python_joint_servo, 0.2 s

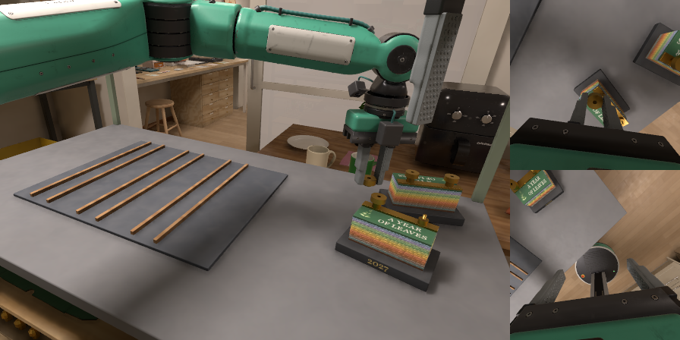R joints 118 27 -90 102 -63 97 -103, 498 -60 334, 0 0 -100, 0 -100 0, 110. L joints 100 28 -104 71 102 -85 105, 721 193 137, -1 0 -100, 89 -45 0, 25. Torso joints 618. Base. Camera 269 -131 387, 48 76 -43, 86 -51 4
right.servo_j([2.068, 0.470, -1.577, 1.785, -1.091, 1.686, -1.799])
right.gripper.move(0.110)
left.servo_j([1.752, 0.493, -1.813, 1.242, 1.776, -1.476, 1.824])
left.gripper.move(0.025)
torso.move(0.618)
base.move(0.000, 0.000, 0.000)

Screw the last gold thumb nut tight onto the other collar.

right.servo_j([2.067, 0.470, -1.578, 1.787, -1.092, 1.685, -1.798])
left.servo_j([1.750, 0.404, -1.825, 1.168, 1.791, -1.465, 2.208])
left.gripper.move(0.015)
torso.move(0.619)
